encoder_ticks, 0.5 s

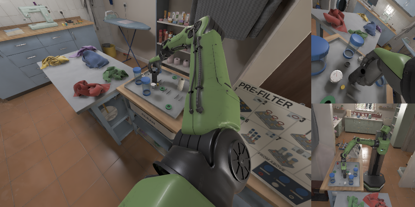R joints -50 124 59 36 119, 557 -565 94, 0 0 -100, 99 12 0, 38, tips 15 20 124, 24 73 125, 6 73 125, -10 40 66. Torso joints 581. Base. Head -49 48. Camera 102 -59 514, 44 -50 -75, -75 -66 0
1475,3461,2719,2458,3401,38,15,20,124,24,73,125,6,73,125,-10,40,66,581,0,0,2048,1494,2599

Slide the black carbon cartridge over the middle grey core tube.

1475,3461,2718,2459,3401,15,16,41,119,23,63,123,6,63,123,-10,40,63,581,0,0,2048,1494,2599
